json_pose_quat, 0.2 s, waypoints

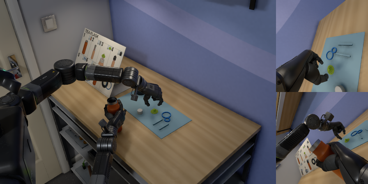R 414 333 115, -19 98 3, 98 19 12, 25, tips 25 39 122, 20 100 125, 3 59 122, -15 66 123, -31 111 98. L 640 339 62, 9 27 -96, -95 32 0, 24, tips 15 -19 124, 15 -71 125, 6 -43 74, -10 -40 66, -21 -39 60. Base. Camera 277 -698 900, 22 79 -57, 95 -31 -6
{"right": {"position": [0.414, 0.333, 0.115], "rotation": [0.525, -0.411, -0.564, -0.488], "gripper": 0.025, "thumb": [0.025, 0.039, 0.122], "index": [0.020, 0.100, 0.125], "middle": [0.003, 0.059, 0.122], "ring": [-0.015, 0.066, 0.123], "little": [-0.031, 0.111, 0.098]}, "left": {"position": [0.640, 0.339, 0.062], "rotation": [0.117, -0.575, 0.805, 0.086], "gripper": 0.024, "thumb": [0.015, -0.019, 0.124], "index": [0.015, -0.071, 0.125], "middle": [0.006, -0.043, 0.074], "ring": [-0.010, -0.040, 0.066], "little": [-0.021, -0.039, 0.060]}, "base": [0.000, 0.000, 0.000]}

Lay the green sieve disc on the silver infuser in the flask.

{"right": {"position": [0.414, 0.334, 0.115], "rotation": [0.526, -0.410, -0.563, -0.488], "gripper": 0.010, "thumb": [0.023, 0.069, 0.109], "index": [0.021, 0.097, 0.126], "middle": [0.004, 0.050, 0.119], "ring": [-0.013, 0.057, 0.121]}, "left": {"position": [0.639, 0.340, 0.055], "rotation": [0.119, -0.575, 0.805, 0.085], "gripper": 0.018, "thumb": [0.015, -0.025, 0.123], "index": [0.015, -0.065, 0.124], "middle": [0.006, -0.043, 0.073], "ring": [-0.010, -0.040, 0.065], "little": [-0.021, -0.039, 0.059]}}
